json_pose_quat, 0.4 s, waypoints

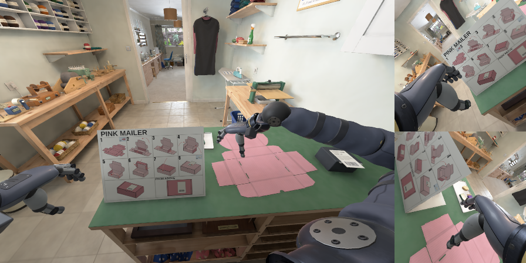R 444 -335 190, 5 1 -100, 94 35 5, 96, tips 15 -12 123, 21 106 124, 4 106 125, -13 107 122, -28 104 102. L 454 191 219, 22 -11 -97, -86 45 -24, 64, tips 15 -8 125, 21 -86 125, 4 -86 125, -12 -87 122, -27 -89 109. Base. Head -25 35. Camera 130 -38 557, 74 -35 -57, -42 -91 0
{"right": {"position": [0.444, -0.335, 0.190], "rotation": [0.017, 0.570, 0.821, 0.017], "gripper": 0.096, "thumb": [0.015, -0.012, 0.123], "index": [0.021, 0.106, 0.124], "middle": [0.004, 0.106, 0.125], "ring": [-0.013, 0.107, 0.122], "little": [-0.028, 0.104, 0.102]}, "left": {"position": [0.454, 0.191, 0.219], "rotation": [0.063, -0.512, 0.850, -0.105], "gripper": 0.064, "thumb": [0.015, -0.008, 0.125], "index": [0.021, -0.086, 0.125], "middle": [0.004, -0.086, 0.125], "ring": [-0.012, -0.087, 0.122], "little": [-0.027, -0.089, 0.109]}, "base": [0.000, 0.000, 0.000], "head": [-0.438, 0.611]}

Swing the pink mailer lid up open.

{"right": {"position": [0.462, -0.261, 0.190], "rotation": [0.050, 0.522, 0.848, 0.076]}, "left": {"position": [0.453, 0.192, 0.220], "thumb": [0.015, -0.007, 0.125], "index": [0.021, -0.087, 0.125], "little": [-0.027, -0.090, 0.109]}}
